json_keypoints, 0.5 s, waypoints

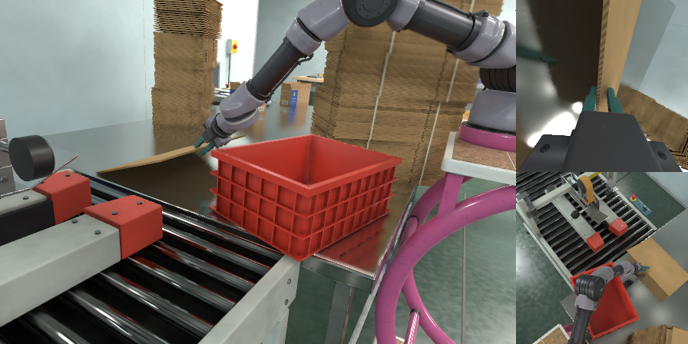R 990 144 94, 73 -27 -63, 65 0 76, 18. Camera 333 959 393, 45 -83 -33, -86 -50 8
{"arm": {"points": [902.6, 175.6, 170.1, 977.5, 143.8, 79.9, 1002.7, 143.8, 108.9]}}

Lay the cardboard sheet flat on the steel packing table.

{"arm": {"points": [903.1, 173.4, 133.5, 952.1, 142.3, 26.4, 986.8, 142.3, 50.6]}}
